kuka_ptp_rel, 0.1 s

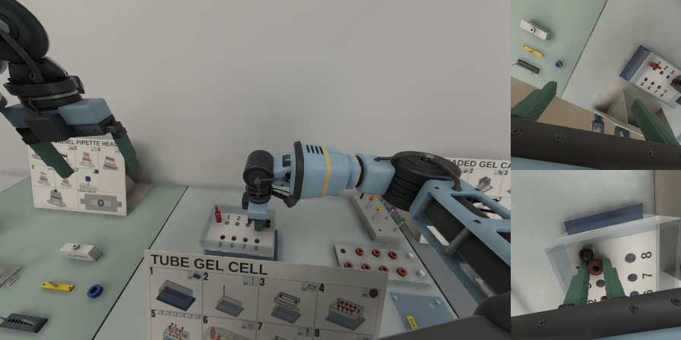R joints 104 25 -92 98 -95 87 0, 468 -78 961, 1 0 -100, -96 28 -1, 21. L joints 122 42 -74 95 -76 114 -123, 469 239 1212, 0 0 -100, 0 -100 0, 110. Torso joints 471. Base. Camera 154 -15 1406, 79 -13 -60, -17 -99 0

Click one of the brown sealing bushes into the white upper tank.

R: PTP_REL {A1 0.31, A2 -0.10, A3 0.25, A4 0.07, A5 0.33, A6 0.34, A7 0.13}
R: GRIP(0.0)
L: PTP_REL {A1 0.00, A2 0.05, A3 0.01, A4 0.11, A5 0.04, A6 -0.01, A7 0.07}
